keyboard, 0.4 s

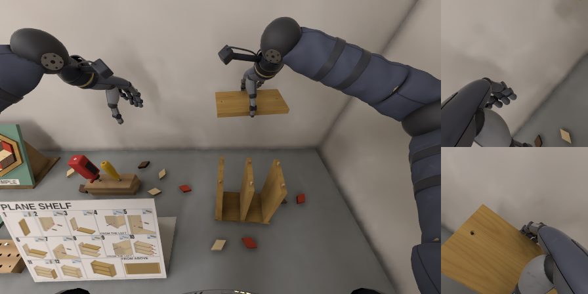R 91 280 453, 0 100 0, -8 0 100, 96, tips 15 -12 121, 21 119 115, 4 118 117, -13 119 114, -28 112 97. L -288 292 424, 0 100 0, -27 0 -96, 76, tips 15 -1 124, 21 -92 125, 4 -92 125, -13 -93 122, -28 -94 107. Base. Head 0 47. Camera 671, 0 74 68, 100 0 0

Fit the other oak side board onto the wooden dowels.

R> d1 s1 thumb -1 0 -1 L> d1 w1 x1 B -83 5 -7.0
